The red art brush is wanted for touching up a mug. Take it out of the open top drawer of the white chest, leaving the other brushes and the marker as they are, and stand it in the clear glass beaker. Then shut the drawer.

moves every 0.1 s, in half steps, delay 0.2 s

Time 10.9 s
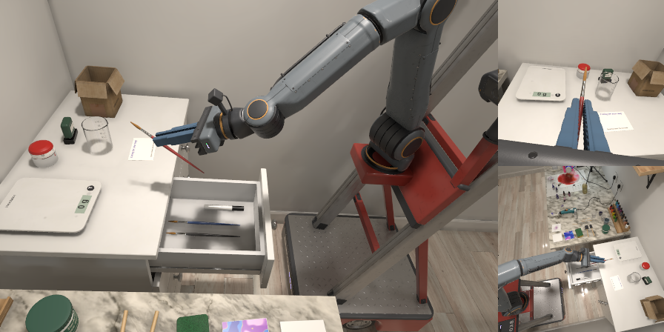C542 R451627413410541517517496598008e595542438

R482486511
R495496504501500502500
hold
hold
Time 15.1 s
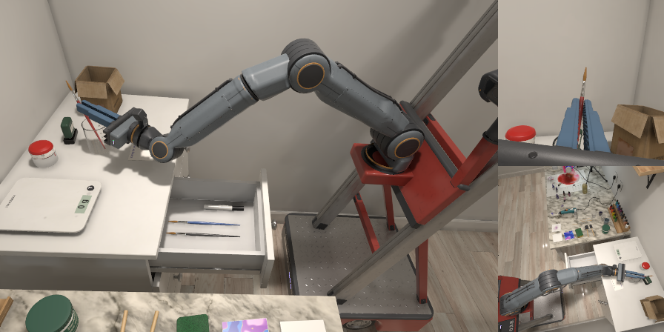C542 R391633451409484538538500592008e541585439

hold
R500498500500500500524
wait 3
R500500500
hold
hold
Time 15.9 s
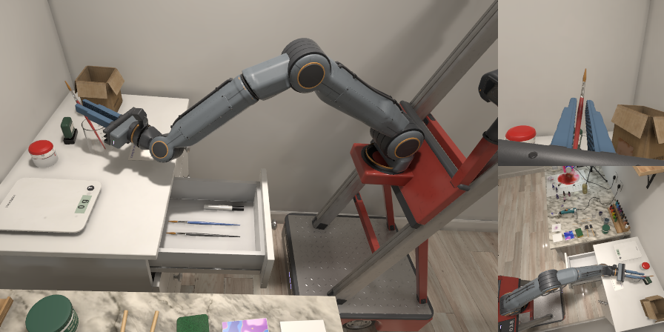C542 R391633451409484538538500592027e541584439

hold
R517498493499498498500
R537496484500498494500
R565490472501496489500
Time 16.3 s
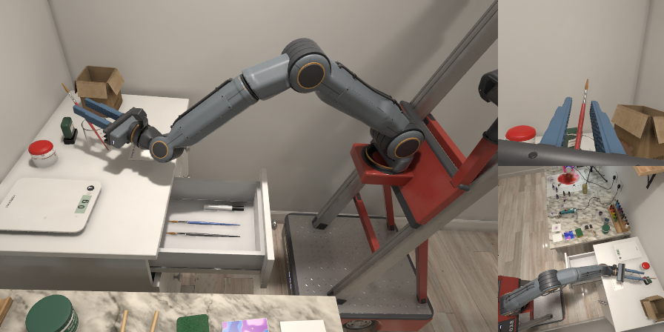C542 R391633451409484538538500592032e541584439

R582492465501494487500
R598492463498496486500
R603502459496496485500
R607506460494498485500
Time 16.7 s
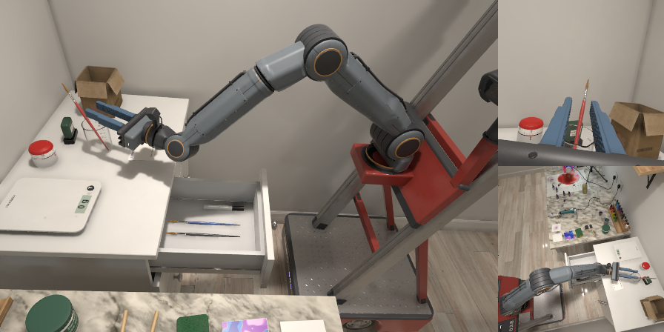C542 R403632445407490535535497594032e550573437

R605514461491500484500
R608520462489502484500
R608526464489502484500
R606530465488502485500
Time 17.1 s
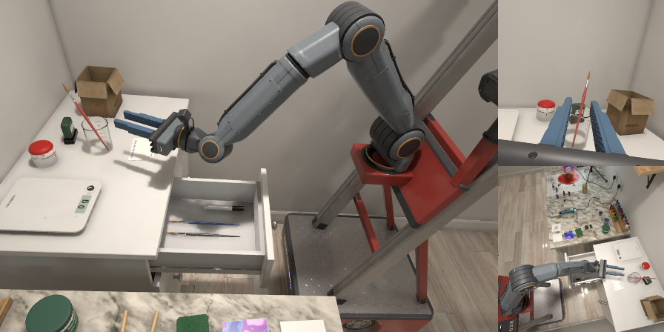C542 R425633436406501533533498594032e565559435

R606530465487504483500
R606532465487504483500
R606532463488504485500
R606532463488502485500
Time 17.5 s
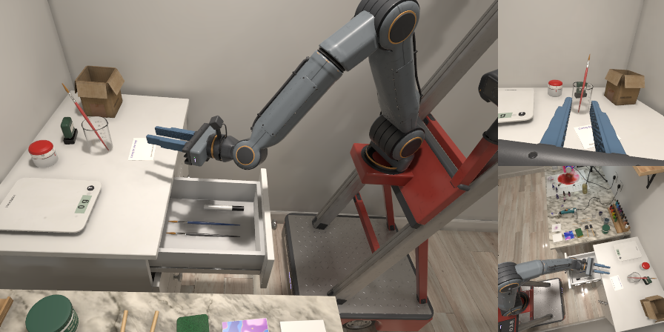C542 R448639428407515533534502594032e579550433

R610532462488502485500
R608532464488500485500
R606532463489500484500
R606530465489500484500
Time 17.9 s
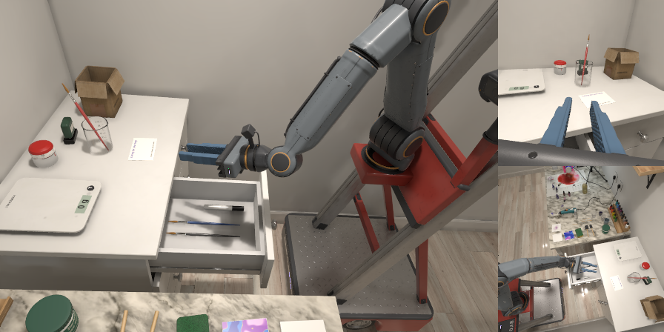C542 R471645420409527532535507593032e592545432

R608532462489498484500
R608530462489498484500
R605532461491496484500
R609532460492494486500
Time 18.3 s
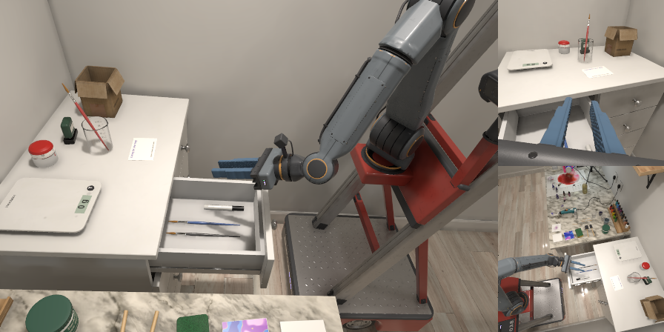C542 R494652412412539529535511593032e604541433

R607532460492494486500
R605534461493494483500
R599542461495494483500
R589554463497496482500
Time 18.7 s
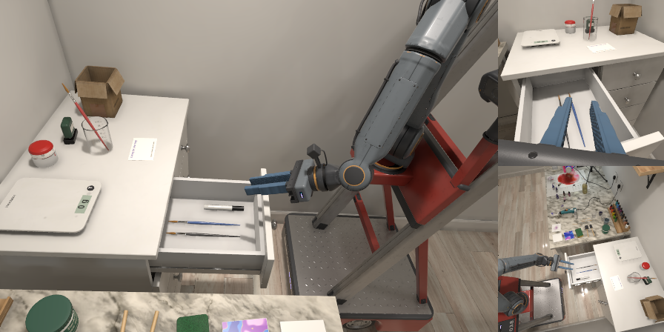C542 R516658403416549523533513594032e614538436

R576566467503498481500
R548578472507502481500
R525584479510506485500
R511570489511506489500
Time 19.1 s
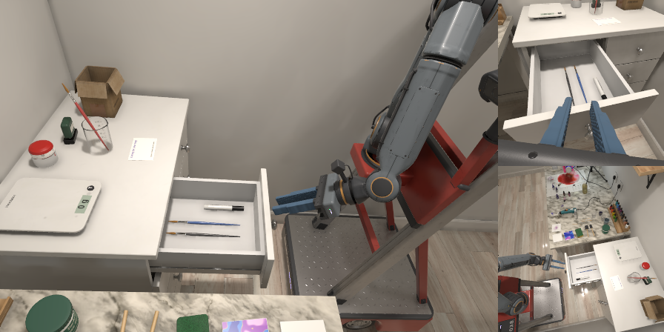C542 R535669396421559519531510594032e617538432

R506548492508504492500
R503526495
R499508498
hold
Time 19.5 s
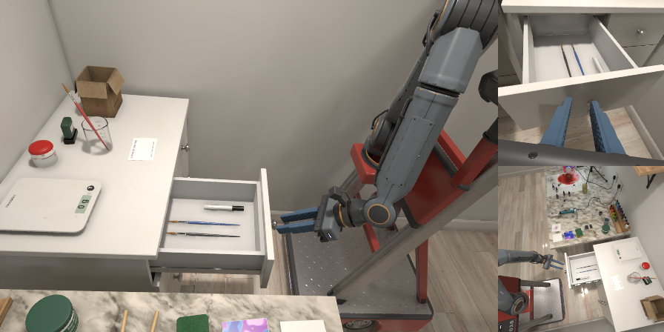C542 R539684393428563527535501594032e611544416

hold
R485502500499502498500
R469506500499504498500
R452506501499506498500
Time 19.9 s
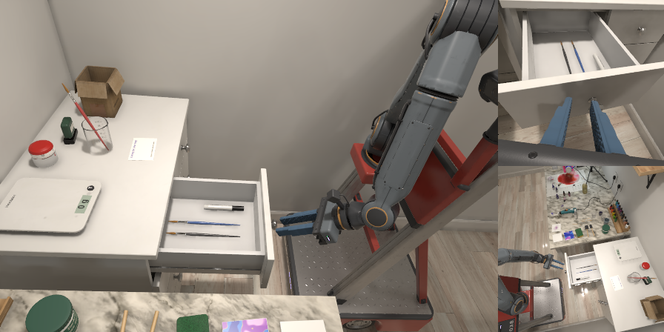C542 R538685392428564527535500594032e610545415

R441502497499506498500
R425502498499504498500
R417502498499504498500
R410502498498504499500
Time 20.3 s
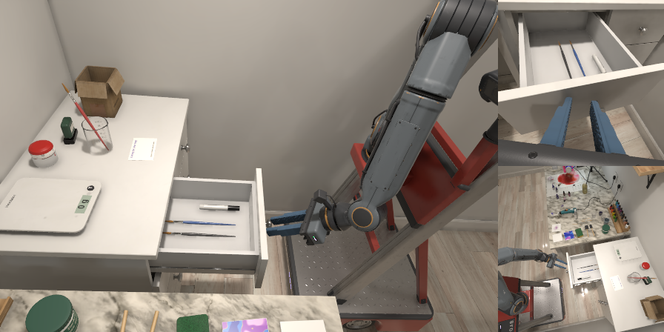C542 R530685392430565529539500592031e605546414

R410500498
R410500498
R410500498
R410500498
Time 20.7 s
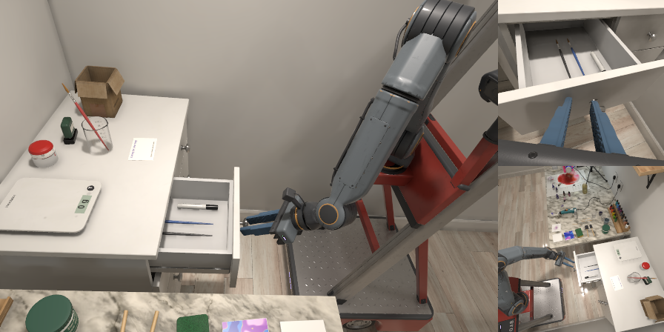C542 R511686392432567531541500591032e596549414

R410500498
R410500498501498502500
R410500498501496502500
R413502499501494502500
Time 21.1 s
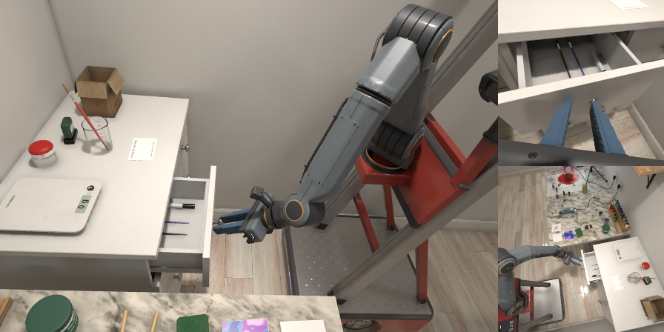C542 R492685392432567531541500591032e586554413

R415502498
R427502497501496502500
R439500498501496504500
R456500498
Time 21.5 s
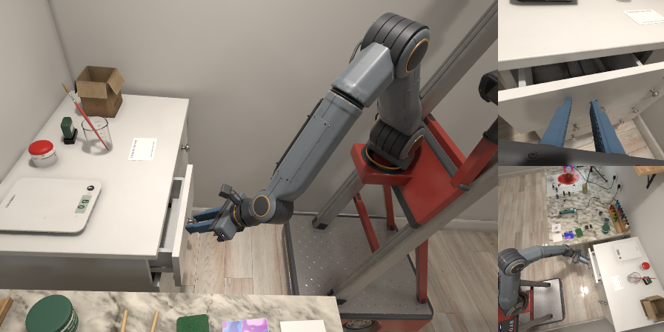C542 R474686391431566529539500592032e577559413

R466500499501498502500
R477500498
R483500498500498500500
R492500500
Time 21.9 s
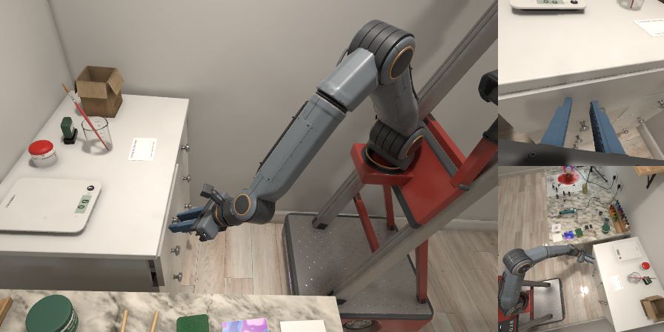C542 R464686391429565528537500593032e572562413

hold
hold
hold
hold
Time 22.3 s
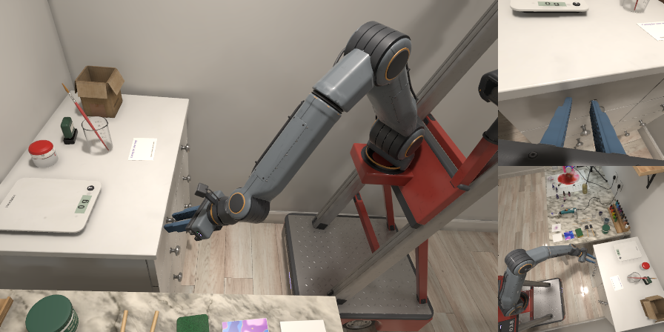C542 R461686391429565528536500593032e571563413

R518490497
R539478498500500500533
R563464495
R576460496500500500540
R576458496500500500540
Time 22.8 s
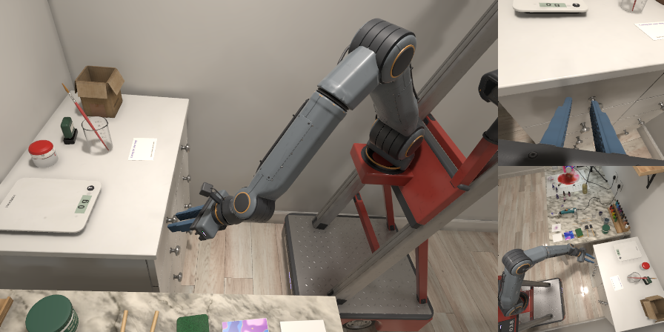C542 R465684391429565527536500593032e574561414

R566466499500500500540
R547476498500500500540
R529486498500500500540
R513492501502502499534
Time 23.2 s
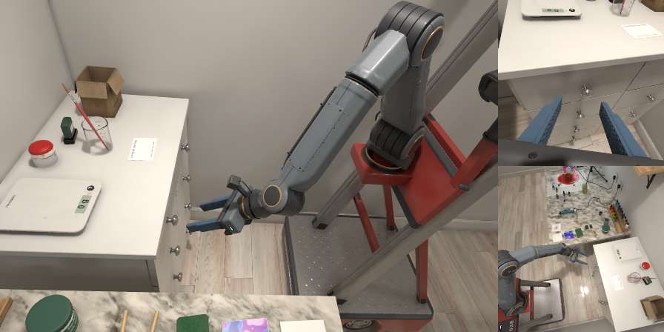C542 R481675390428564527535500594073e586552417

hold
hold
hold
hold
